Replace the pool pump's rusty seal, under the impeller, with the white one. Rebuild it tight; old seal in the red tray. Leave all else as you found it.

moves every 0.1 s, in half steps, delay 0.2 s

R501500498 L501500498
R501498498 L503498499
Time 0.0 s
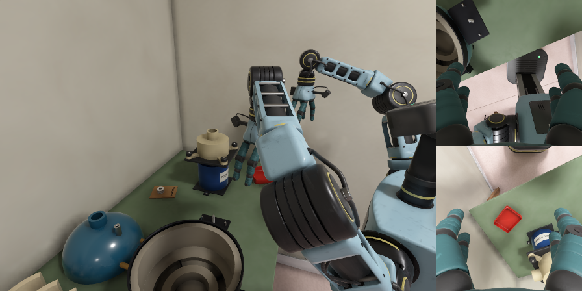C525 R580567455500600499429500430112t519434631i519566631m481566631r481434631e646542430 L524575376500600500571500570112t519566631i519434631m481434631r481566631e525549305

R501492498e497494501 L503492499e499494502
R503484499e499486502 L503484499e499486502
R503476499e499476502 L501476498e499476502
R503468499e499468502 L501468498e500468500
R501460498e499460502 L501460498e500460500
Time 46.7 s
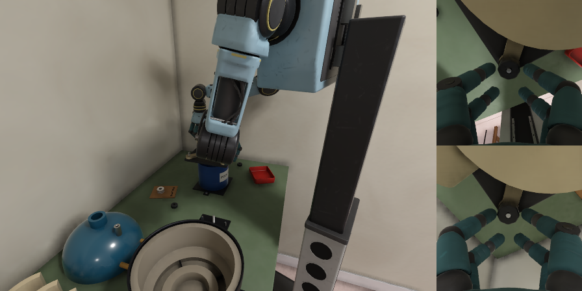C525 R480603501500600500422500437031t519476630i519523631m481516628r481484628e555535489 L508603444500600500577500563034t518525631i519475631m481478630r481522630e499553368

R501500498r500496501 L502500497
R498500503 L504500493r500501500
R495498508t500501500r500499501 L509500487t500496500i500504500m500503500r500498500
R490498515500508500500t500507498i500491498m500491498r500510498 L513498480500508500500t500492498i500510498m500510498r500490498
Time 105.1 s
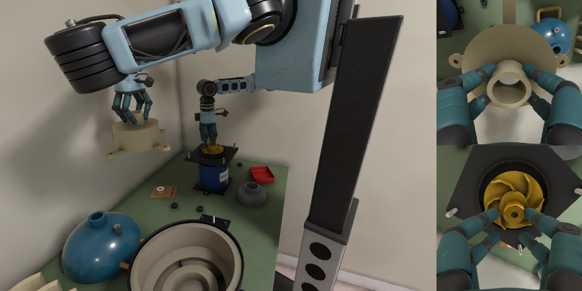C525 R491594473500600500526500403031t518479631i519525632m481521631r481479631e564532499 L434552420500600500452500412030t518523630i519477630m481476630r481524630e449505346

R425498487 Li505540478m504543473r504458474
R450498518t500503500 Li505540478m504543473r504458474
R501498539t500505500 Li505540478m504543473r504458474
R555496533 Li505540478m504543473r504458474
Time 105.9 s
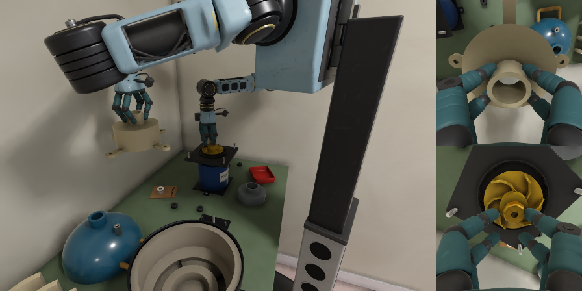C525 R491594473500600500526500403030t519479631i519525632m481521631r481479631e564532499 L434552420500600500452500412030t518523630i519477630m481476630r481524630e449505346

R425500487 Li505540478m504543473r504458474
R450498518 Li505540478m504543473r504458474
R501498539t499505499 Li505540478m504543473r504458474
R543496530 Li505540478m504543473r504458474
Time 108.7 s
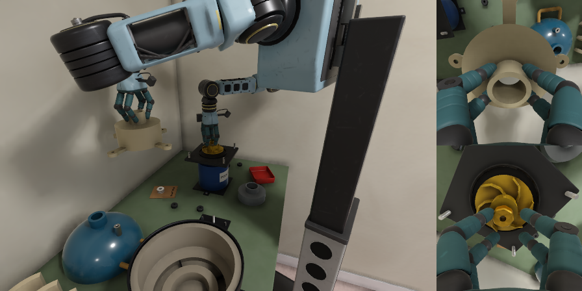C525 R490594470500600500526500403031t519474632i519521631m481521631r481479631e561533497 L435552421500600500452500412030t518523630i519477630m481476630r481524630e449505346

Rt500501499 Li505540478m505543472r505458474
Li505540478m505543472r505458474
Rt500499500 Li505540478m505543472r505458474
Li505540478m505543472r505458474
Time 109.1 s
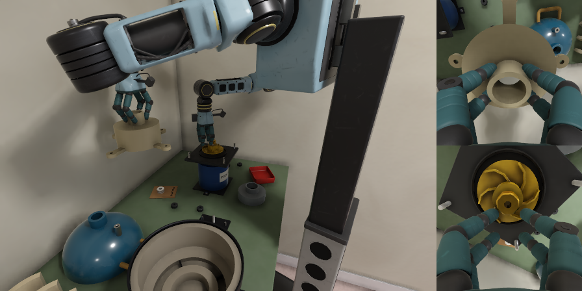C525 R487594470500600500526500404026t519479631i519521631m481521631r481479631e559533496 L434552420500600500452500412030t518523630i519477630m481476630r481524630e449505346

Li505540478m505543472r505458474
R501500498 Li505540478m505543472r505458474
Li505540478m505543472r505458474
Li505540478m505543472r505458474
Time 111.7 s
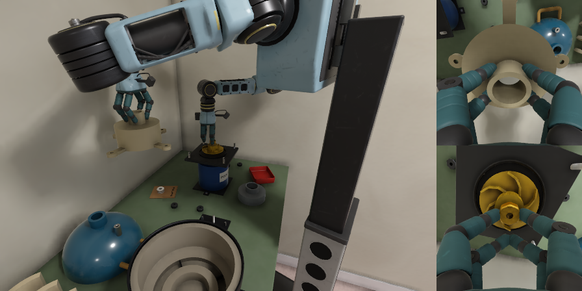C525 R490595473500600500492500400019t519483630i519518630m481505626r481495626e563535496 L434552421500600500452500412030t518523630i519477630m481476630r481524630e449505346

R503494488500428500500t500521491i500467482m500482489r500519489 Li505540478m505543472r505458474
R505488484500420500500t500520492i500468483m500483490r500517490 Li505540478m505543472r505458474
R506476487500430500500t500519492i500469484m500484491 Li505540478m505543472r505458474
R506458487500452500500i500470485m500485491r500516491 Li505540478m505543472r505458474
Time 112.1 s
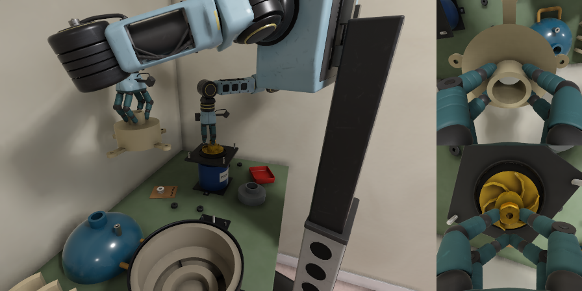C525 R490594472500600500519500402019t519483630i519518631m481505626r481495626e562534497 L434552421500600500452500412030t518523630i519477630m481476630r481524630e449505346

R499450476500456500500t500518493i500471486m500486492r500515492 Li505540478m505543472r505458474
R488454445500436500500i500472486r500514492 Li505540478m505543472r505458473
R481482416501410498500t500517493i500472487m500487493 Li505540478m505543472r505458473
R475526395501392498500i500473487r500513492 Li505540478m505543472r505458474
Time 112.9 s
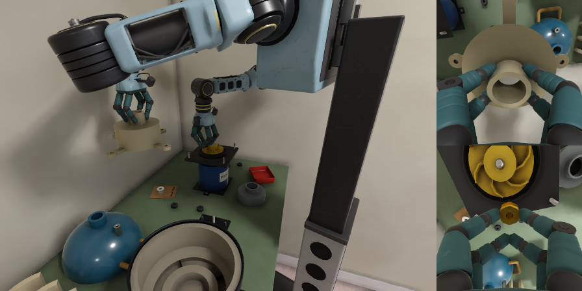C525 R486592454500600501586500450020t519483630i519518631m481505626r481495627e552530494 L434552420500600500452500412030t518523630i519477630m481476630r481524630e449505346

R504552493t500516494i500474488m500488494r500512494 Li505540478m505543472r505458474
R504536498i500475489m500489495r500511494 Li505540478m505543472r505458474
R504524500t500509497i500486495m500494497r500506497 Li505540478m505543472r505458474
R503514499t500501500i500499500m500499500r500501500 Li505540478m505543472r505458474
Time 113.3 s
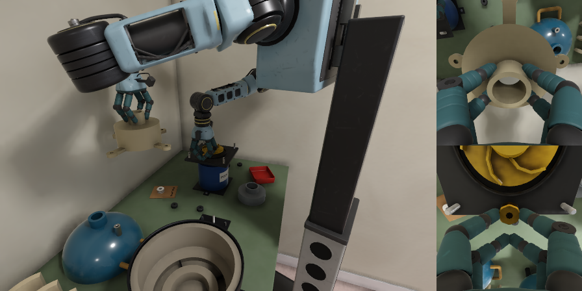C525 R485603449500600500594500465020t519482630i519518631m481506627r481495627e549532489 L434552421500600500452500412030t518523630i519477630m481476630r481524630e449505346

Rt500498500i500502500m500502500r500498500 Li505540478m505543472r505458474
Rt500496500i500503500m500504500r500496500 Li505540478m505543472r505458474
Rt500493500i500507500m500511501r500488501 Li505540478m505543472r505458474
Rt500492500i500508500m500514503r500486503 Li505540478m505543472r505458474
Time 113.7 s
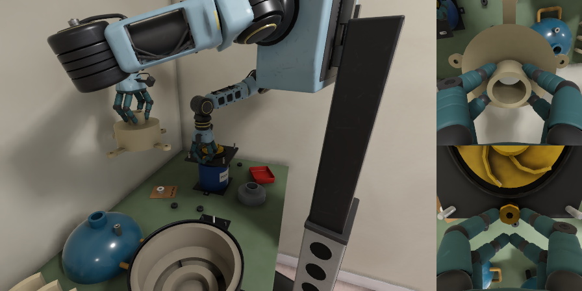C525 R485606449500600500594500465024t519481631i519521631m481507627r481493627e550533488 L434552420500600500452500412030t518523630i519477630m481476630r481524630e449505346

Rt500496500i500504500m500514503r500486503 Li505540478m505543472r505458474
Ri500501500 Li505540478m505543472r505458474
Rm500506501r500494501 Li505540478m505543472r505458474
Ri500499500m500504501 Li505540478m505543472r505458474
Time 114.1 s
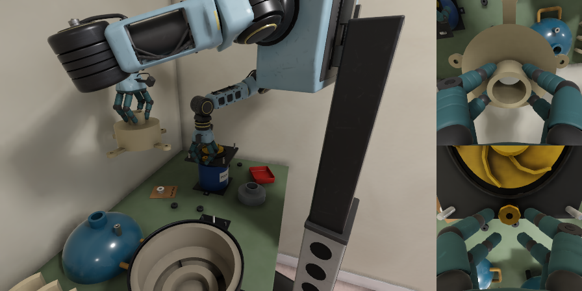C525 R485606449500600500593500464037t519474631i519527631m481520630r481479630e550533488 L434552420500600500452500412030t518523630i519477630m481476630r481524630e449505346

Li505540478m505543472r505458474
Li505540478m505543472r505458474
Rr500499501 Li505540478m505543472r505458474
Li505540478m505543472r505458474
Li505540478m505543472r505458474
Li505540478m505543472r505458474
R504498500 Li505540478m505543472r505458474
Li505540478m505543472r505458474
Li505540478m505543472r505458474
R504498500 Li505540478m505543472r505458474
Li505540478m505543472r505458474
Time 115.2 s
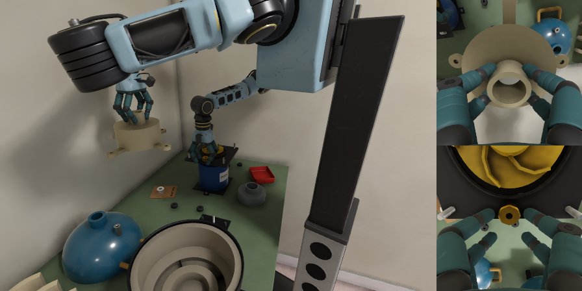C525 R485606449500600500593500464036t519474631i519526631m481525631r481475631e550533488 L434552420500600500452500412030t518523630i519477630m481476630r481524630e449505346

Li505540478m505543472r505458474
Li505540478m505543472r505458474
R504496500t500497500i500503500m500503500r500497500 Li505540478m505543472r505458474
R504482500 Li505540478m505543472r505458474
R505462503500504500500i500502500m500503500 Li505540478m505543472r505458474
R510434518500526500500i500501500 Li505540478m505543472r505458474
R517412540500552500500 Li505540478m505543472r505458474
R526408560500582500500 Li505540478m505543472r505458474
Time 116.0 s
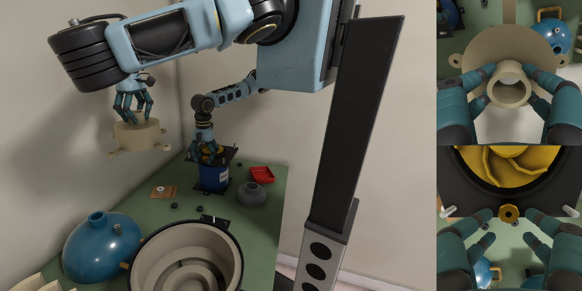C525 R486604450500600500593500464041t519472631i519528631m481528631r481472631e550532489 L434552420500600500452500412030t518523630i519477630m481476630r481524630e449505346

R533416578500602500500 Li506540478m505543472r505458474
R537434586500612500500 Li506540478m505543472r505458474
R540454590500614500500 Li506540478m505543472r505458474
R537484579500600500500 Li506540478m505543472r505458474
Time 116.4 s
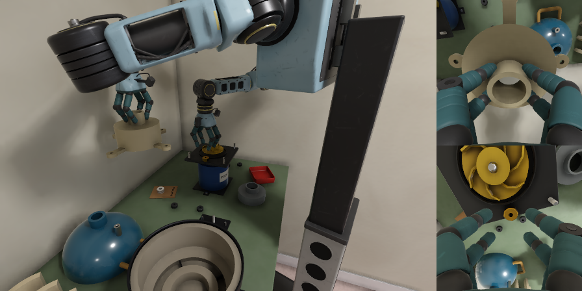C525 R488590457499600500575500434041t519471631i519528631m481528631r481472631e555531495 L434552420500600500452500412030t518523630i519477630m481476630r481524630e449505346

R531510563501580498500 Li506540478m505543472r505458474
R522520540501552498500 Li506540478m505543472r505458474
Li506540478m505543472r505458474
R507506507500510500500 Li506540478m505543472r505458474
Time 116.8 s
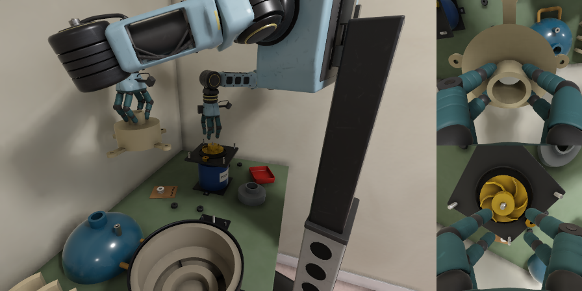C525 R493586470500600500527500404041t519471631i519528631m481528631r481472631e564531500 L434552421500600500452500412030t518523630i519477630m481476630r481524630e449505346

Li506540478m505543472r505458474
Li506540478m505543472r505458474
Li506540478m505543472r505458474
R503506499 Li506540478m505543472r505458474
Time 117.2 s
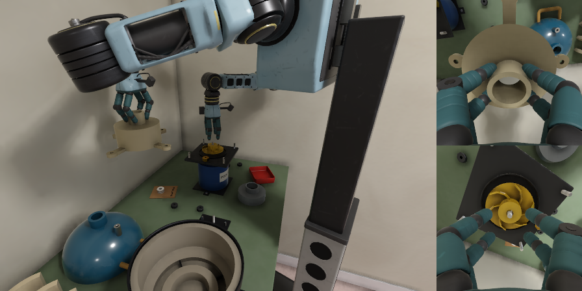C525 R494588473500600500516500401041t519471631i519528631m481528631r481472631e566532500 L434552420500600500452500412030t518523630i519477630m481476630r481524630e449505346

R506518499 Li506540478m505543472r505458474
R507534497 Li506540478m505543472r505458474
R507546497 Li506540478m505543472r505458474
R506548499 Li506540478m505543472r505458474
R504542500 Li506540478m505543472r505458474
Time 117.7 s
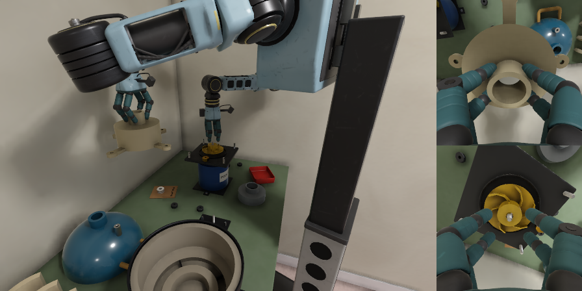C525 R495591473500600500516500401041t519471631i519528631m481528631r481472631e566532500 L434552421500600500452500412030t518523630i519477630m481476630r481524630e449505346

R503530499t500510500i500489500m500490500r500511500 Li506540478m505543472r505458474
R503520499t500511500i500488500m500488500r500512500 Li506540478m505543472r505458474
R503512499t500511500r500508500 Li506540478m505543472r505458474
Rt500508498i500487496m500487496r500514496 Li506540478m505543472r505458474
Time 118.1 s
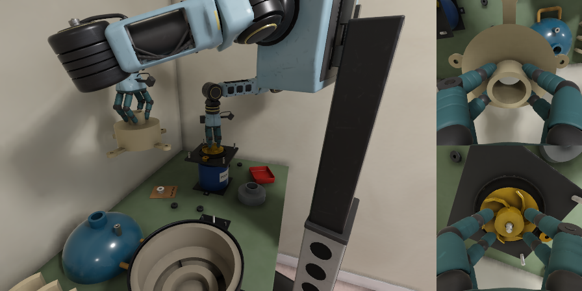C525 R495598473500600500516500401033t519475631i519525631m481525631r481475631e567534498 L434552421500600500452500412030t518523630i519477630m481476630r481524630e449505346

Rt500516493i500473487m500473487r500528486 Li506540478m505543472r505458474
Rt500514494i500477489m500476489r500526488 Li506540478m505543472r505458474
Rt500512495i500480491m500480491r500523489 Li506540478m505543472r505458474
Ri500480491m500480491 Li506540479m505543472r505458474
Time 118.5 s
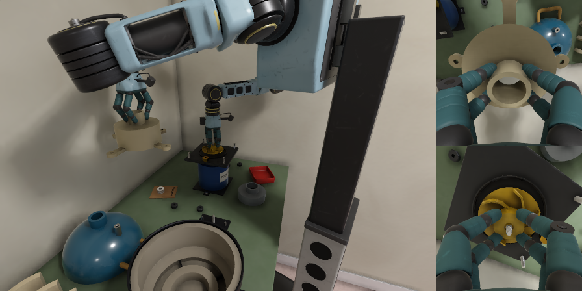C525 R495599473500600500516500401016t519484630i519516630m481516630r481483631e567535498 L434552420500600500452500412030t518523630i519477630m481476630r481524630e449505346

R504496500 Li506540479m505543472r505458474
R504478500r500523489 Li506540478m505543472r505458474
R504450498 Li506540478m505543472r505458474
R502408497i500479490 Li506540478m505543472r505458474
R499374490500498500500 Li506540478m505543472r505458474
R486362460500492500500t499512495i500478489m500478489r500525488e454466513 Li506540478m505543472r505458474
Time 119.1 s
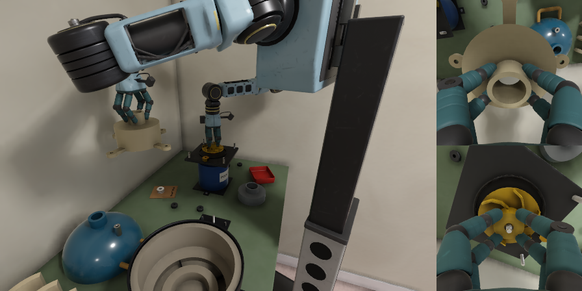C525 R495596473500600500516500401015t519484629i519516630m481516630r481483630e567534499 L434552420500600500452500412030t518523630i519477630m481476630r481524630e449505346

R475374422500482500500t499514494i500475487m500475487r500528485 Li506540478m505543472r505458474
R471416379500472500500t499516493i500472485m500472485r500531483 Li506539478m505543472r505458474
R478466350500464500500t499517492i500470483m500470483r500533481 Li506539478m505543472r505458474
R499520340500462500500 Li506539478m505543472r505458474
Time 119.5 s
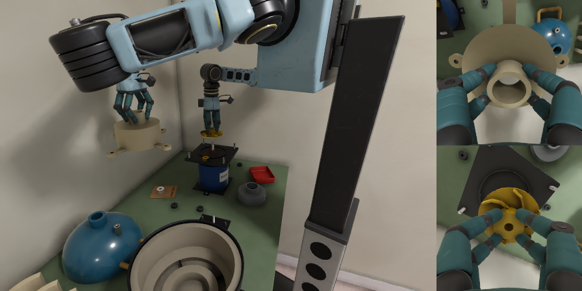C525 R493577468500600500519500402015t519485629i519515630m481516630r481483630e562530501 L435552421500600500452500412030t518523630i519477630m481476630r481524630e449505346

R520560344500462500500 Li506540478m505543472r505458474
R544592362498464499500 Li506540478m505543472r505458474
R558614380498466499500 Li506540478m505543472r505458474
R567630400497470501500 Li506539478m505543472r505458474
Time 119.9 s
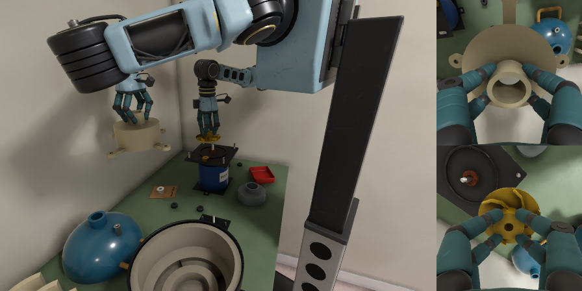C525 R491576444500600501538501408014t519485629i519515630m481516630r481483630e551531491 L434552420500600500452500412030t518523630i519477630m481476630r481524630e449505346

R570640417499474502500 Li506539478m505543472r505458474
R570648433499478502500 Li506539478m505543472r505458474
R569654445499480502500 Li506540478m505543472r505458474
R563660458499484502500 Li506540478m505543472r505458474
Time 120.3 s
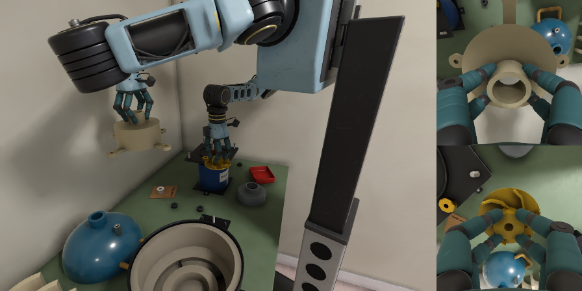C525 R500595427500600501554500416014t519485629i519515630m481516630r481483630e552538482 L434552420500600500452500412030t518523630i519477630m481476630r481524630e449505346

R556664469497488501500 Li506540478m505543472r505458474
R544652481497492501500 Li506540478m505543472r505458474
R530634491 Li506539478m505543472r505458474
R518606498 Li506539478m505543472r505458474
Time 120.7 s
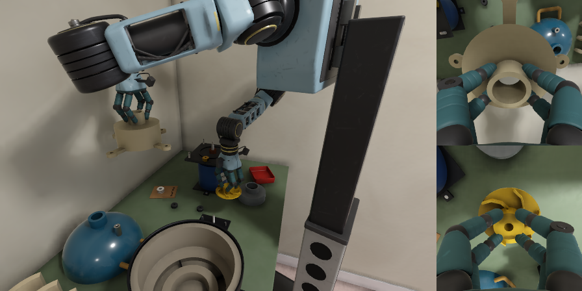C525 R510620419500600501561500421014t519485629i519515630m481516630r481483630e557544475 L434552420500600500452500412030t518523630i519477630m481476630r481524630e449505346

R510578499 Li506539478m505543472r505458474
R506554502 Li506540478m505543472r505458474
R503536502t499513495i500476487m501476488r500527486 Li506540478m505543472r505458474
Rt500505498i500490496m500490496r500511496 Li506540478m505543472r505458474
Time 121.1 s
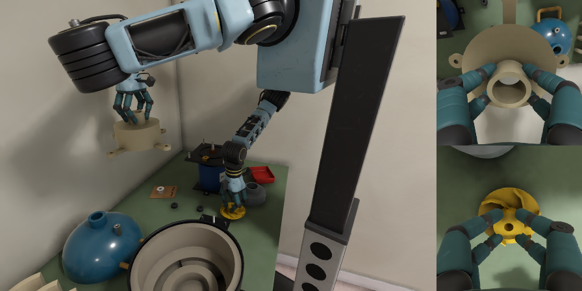C525 R513639417501600500563499422014t519485629i519515630m481516630r481483630e558548467 L434552420500600500452500412030t518523630i519477630m481476630r481524630e449505346

R504510500502498501500t500499500i500501500m500501500r500499500 Li506540478m505543472r505458474
Rt500497500i500503500m500503500r500497500 Li506539478m505543472r505458474
Rt500496500i500505500m500504500r500495500 Li506539478m505543472r505458474
R502500501500500500500t499491501i500509500m500508500r500491500 Li506539478m505543472r505458474
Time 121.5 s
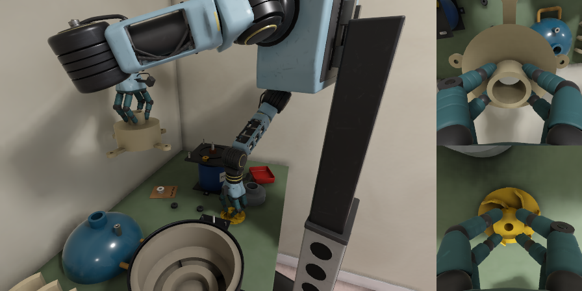C525 R513644417500600500563500422016t519484629i519516630m481517630r481482631e558548464 L434552420500600500452500412030t518523630i519477630m481476630r481524630e449505346

Rt499489502i500511501m500510501r500491500 Li506540478m505543472r505458474
Rt499492502i500507501m500508501r500494500 Li506540478m505543472r505458474
Rt500497501m500504501r500498500 Li506540478m505543472r505458474
Li506540478m505543472r506458474
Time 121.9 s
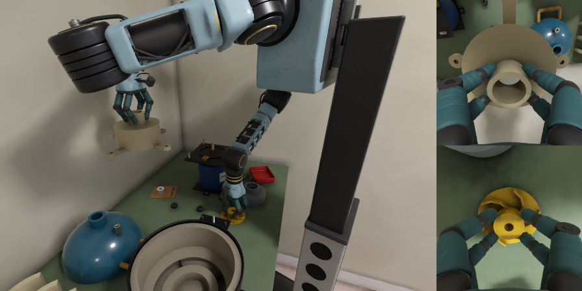C525 R513644417500600500563500423032t519476630i519524630m481524630r481475631e558548464 L434552420500600500452500412030t518523630i519477630m481476630r481524630e449505346

Li506539478m505543472r506458474
Li506539478m505543472r506458474
Li506539478m505543472r506458474
Li506540478m505543472r506458474
Li506540478m505543472r506458474
R504490500t500498500i500502500m500501500r500499500 Li506540478m505543472r506458474
R504470500 Li506540478m505543472r506458474
R502438501 Li506540478m505543472r506458474
R497400505500502500500m500501500 Li506539478m505543472r506458474
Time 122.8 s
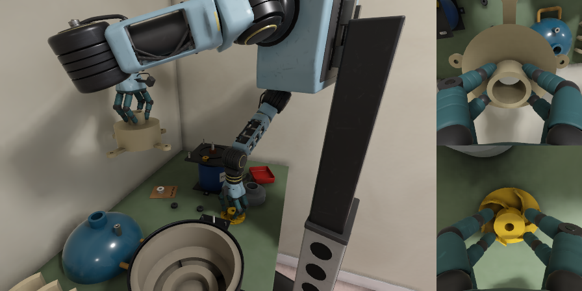C525 R513644417500600500563500423039t519473631i519527631m481528631r481472631e558548464 L434552420500600500452500412030t518523630i519477630m481476630r481524630e449505346

R491370511500504500500 Li506539478m505543472r506458474
R482354524500508500500 Li506539478m505543472r506458474
R472350536500512500500 Li506540478m505543472r506458474
R462352552500516500500 Li506540478m505543472r506458474
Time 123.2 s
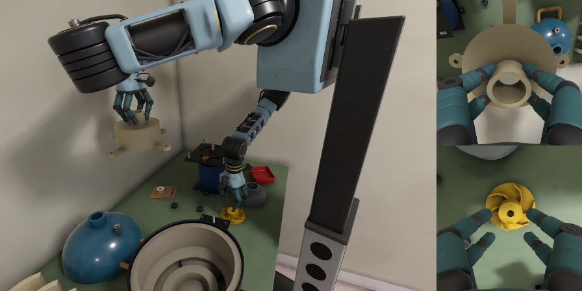C525 R513631418500600500563500422042t519471631i519529631m481529631r481472631e559547472 L434552420500600500452500412030t518523630i519477630m481476630r481524630e449505346

R454358568501520498500 Li506540478m505543472r506458474
R448368583501524498500 Li506540478m505543472r506458474
R443380599501528498500 Li506540478m505543472r506458474
R443394613500532500500 Li506540478m505543472r506458474
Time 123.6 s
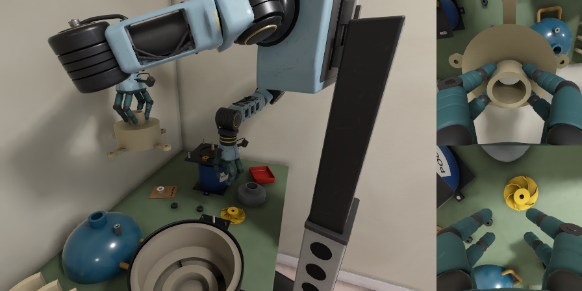C525 R507608425499600500557500418042t519471631i519529631m481529631r481472631e557542482 L434552420500600500452500412030t518523630i519477630m481476630r481524630e449505346

R445410629500536500500 Li506539478m505543472r506458474
R451426642500538500500 Li506539478m505543472r506458474
R460454650500540500500 Li506539478m505543472r506458474
R470488652500540500500 Li506540478m505543472r506458474
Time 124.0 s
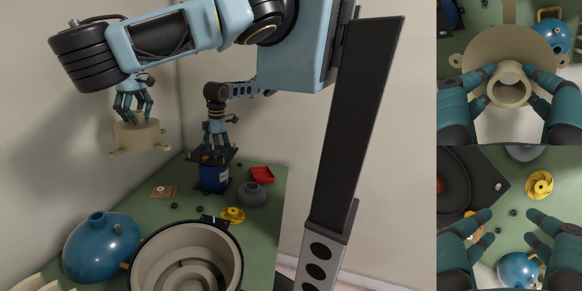C525 R497590441500600500542500409042t519471631i519529631m481529631r481472631e556535491 L434552420500600500452500412030t518523630i519477630m481476630r481524630e449505346

R482526634502534501500 Li506540478m505543472r506458474
R494556598502524501500 Li506540478m506543472r506458474
R500564559502514501500 Li506540478m506543472r506458474
R504548527 Li506540478m506543472r506458474
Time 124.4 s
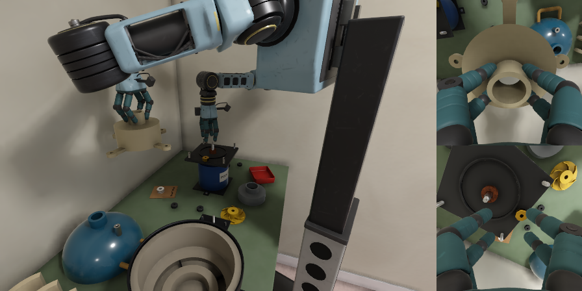C525 R490586464500600499522499402042t519471631i519529631m481529631r481472631e559531498 L434552421500600500452500412030t518523630i519477630m481476630r481524630e449505346

R503524509 Li506540478m506543472r506458474
Li506540478m506543472r506458474
Li506539478m506543472r506458474
Li506539478m506543472r506458474
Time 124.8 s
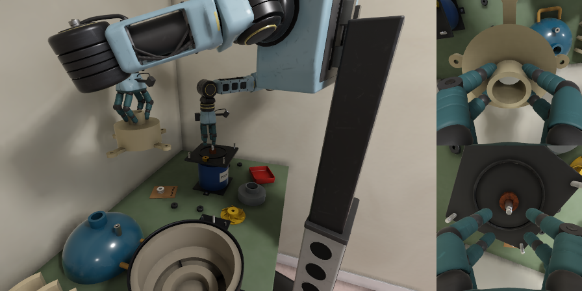C525 R490594472500600500516500401042t519471631i519529631m481529631r481472631e561532498 L434552421500600500452500412030t518523630i519477630m481476630r481524630e449505346

R504500500 Li506540478m506543472r506458474
R504512500 Li506540478m506543472r506458474
R507526500 Li506540478m506543472r506458474
R506540499 Li506540478m506543472r506458474
R506548499 Li506540478m506543472r506458474
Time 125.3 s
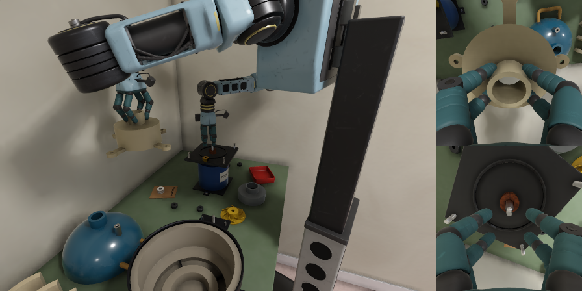C525 R490596472500600500516500401042t519471631i519529631m481529631r481472631e562532498 L434552421500600500452500412030t518523630i519477630m481476630r481524630e449505346

R503546499 Li506540478m506543472r506458474
R504538498500500500500 Li506540478m506543472r506458474
R503524499 Li506540478m506543472r506458474
R504514500 Li506540478m506543472r506458474
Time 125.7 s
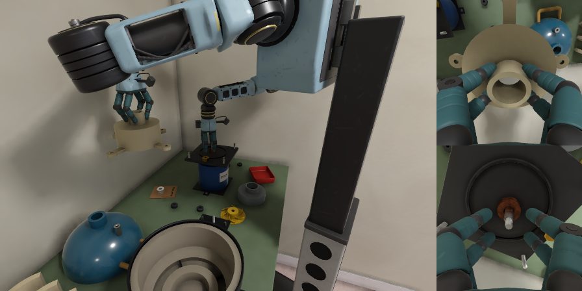C525 R490603472500600500516500401042t519471631i519529631m481529631r481472631e562534497 L434552420500600500452500412030t518523630i519477630m481476630r481524630e449505346

Li506539478m506543472r506458474
R504502500 Li506539478m506543472r506458474
Li506540478m506543472r506458474
Rt500510500i500490500m500495500r500504500 Li506540478m506543472r506458474
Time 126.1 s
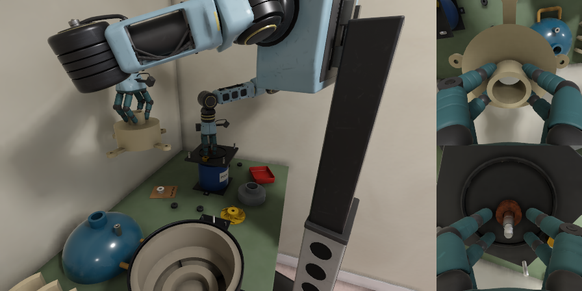C525 R490605472500600500516500401042t519471631i519529631m481529631r481472631e561535495 L434552420500600500452500412030t518523630i519477630m481476630r481524630e449505346

R503500499 Li506540478m506543472r506458474
Rt500505500i500495500r500504500 Li506540478m506543472r506458474
Rt500504500i500496500m500495500r500504500 Li506540478m506543472r506458474
Rt499500500i500500499m500495500r500504500 Li506540478m506543472r506458474
Rm500495500r500504500 Li506540478m506543472r506458474
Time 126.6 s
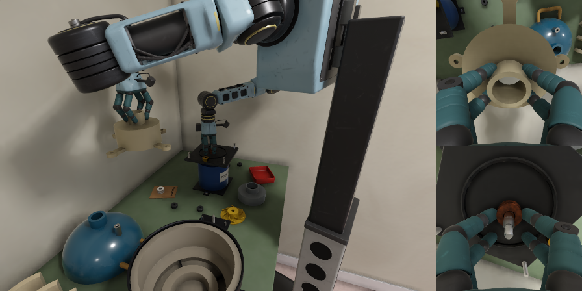C525 R490606472500600500516500401028t519479631i519522631m481525631r481475631e561535495 L434552420500600500452500412030t518523630i519477630m481476630r481524630e449505346

Rt500501500i500499500m500499500r500501500 Li506540478m506543472r506458474
Rt500513496i500482494m500484494r500516495 Li506540478m506543472r506458474
Rt501524490i500466484m500469484r500531485 Li506540478m506543472r506458474
Rt500527487i500461478m500465479r500536480 Li506540478m506543472r506458474
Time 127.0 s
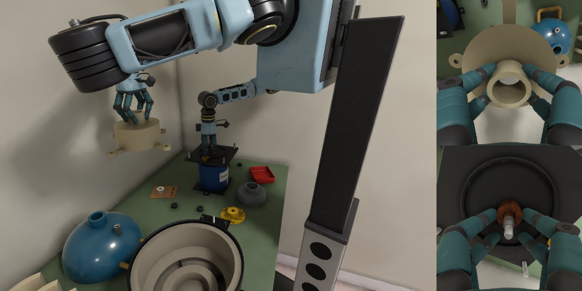C525 R490606472500600500516500401029t518478631i519523631m481520631r481479631e561535495 L434552421500600500452500412030t518523630i519477630m481476630r481524630e449505346

Rt500522490i500466483m500481489r500520489 Li506540478m506543472r506458474
Rt500516494i500474489m500493497r500508497 Li506540478m506543472r506458474
Rt500512496i500480492m500499500r500502499 Li506540478m506543472r506458474
Rt500509497i500484494m500502501r500498501 Li506540478m506543472r506458474
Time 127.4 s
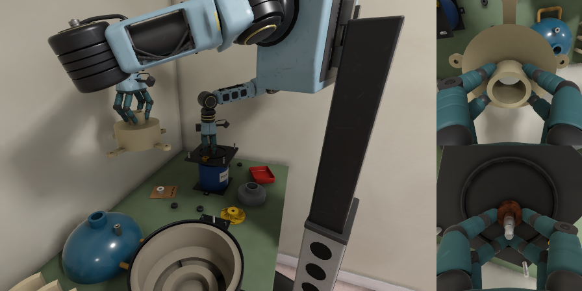C525 R490606472500600500516500401023t518481630i519520631m481504625r481494625e561535495 L434552421500600500452500412030t518523630i519477630m481476630r481524630e449505346

Rt500508498i500487496m500504502r500496502 Li506540478m506543472r506458474
Rt500507498i500489497m500506502r500494502 Li506540478m506543472r506458474
Rt500506498i500490497m500505502 Li506540478m506543472r506458474
Rr500496501e502508489 Li506540478m506543472r506458474
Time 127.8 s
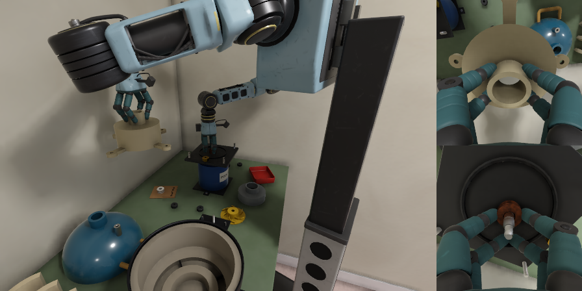C525 R490606472500600500516500401025t518480631i519521631m481507626r481492627e561535495 L434552420500600500452500412030t518523630i519477630m481476630r481524630e449505346

R503498499t500508498i500488496m500501500r500499500e507520478 Li506540478m506543472r506458474
Rt500510497i500485495m500496499r500504499e512530467 Li506540478m506543472r506458474
Rt500512496i500482493m500493497r500507497 Li506540478m506543472r506458474
Li506540478m506543472r506458474
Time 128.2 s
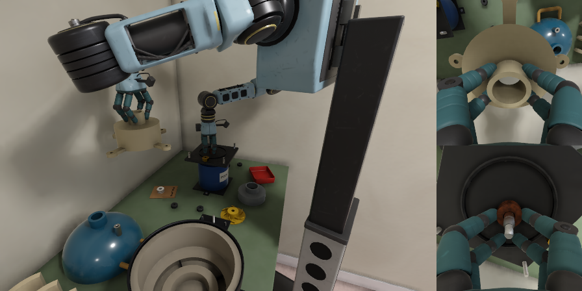C525 R490606472500600500516500401025t518480631i519521631m481511628r481487628e562536494 L434552421500600500452500412030t518523630i519477630m481476630r481524630e449505346

Rt500511496i500483494m500497498r500503498 Li506540478m506543472r506458474
Rt500510497i500485495m500501500r500499500 Li506540478m506543472r506458474
Rt500509497i500486495m500502501r500498501 Li506540478m506543472r506458474
Li506540478m506543472r506458474
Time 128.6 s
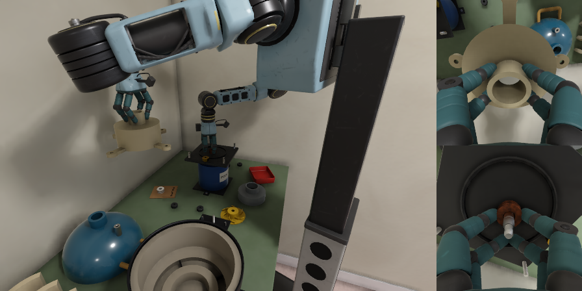C525 R490606472500600500516500401024t518480631i519520631m481506626r481492626e563539491 L434552420500600500452500412030t518523630i519477630m481476630r481524630e449505346

Li506540478m506543472r506458474
R504494500 Li506540478m506543472r506458474
R504472500e502500501 Li506540478m506543472r506458474
R504444500 Li506540478m506543472r506458474
R503406499 Li506540478m506543472r506458474
R504380493500502500500 Li506540478m506543472r506458474
